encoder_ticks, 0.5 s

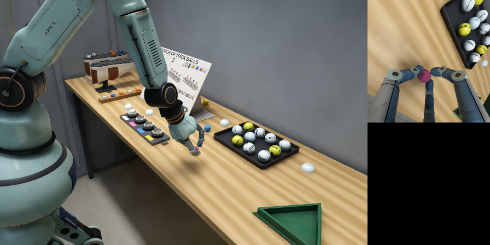R joints 14 29 128 132 18 -94, 474 -72 72, 50 9 -86, 58 -77 26, 22, tips 0 -21 147, 12 7 144, -19 13 146. Torso joints 286. Base. Camera 147 -823 585, 31 83 -46, 94 -35 0
2209,2383,3501,3546,2257,978,22,0,-21,147,12,7,144,-19,13,146,286,0,0,2048

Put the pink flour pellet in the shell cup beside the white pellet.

2093,2321,3582,3486,2279,950,8,0,-15,145,11,6,144,-13,5,143,286,0,0,2048
